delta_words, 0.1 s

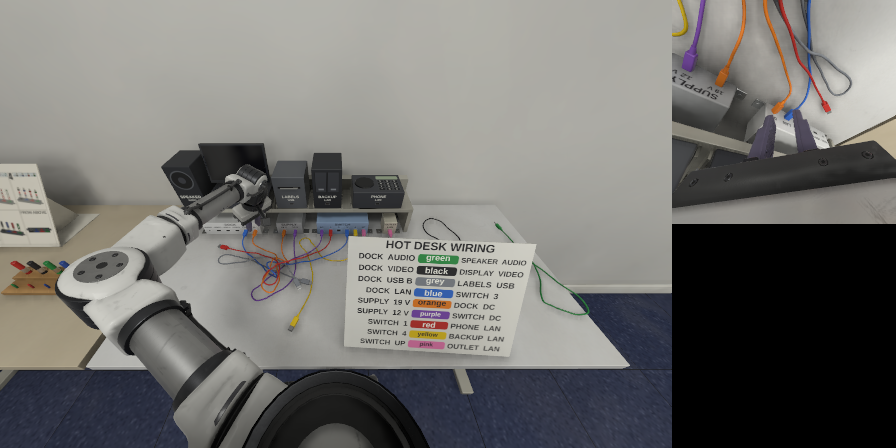R -287 534 567, -27 94 21, -61 0 -79, 25. Base. Head 0 43. Camera 640, 0 68 73, 100 0 0

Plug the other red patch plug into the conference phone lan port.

R left 58 down 2 near 5 tipaway 1 ccw 8 tipleft 1
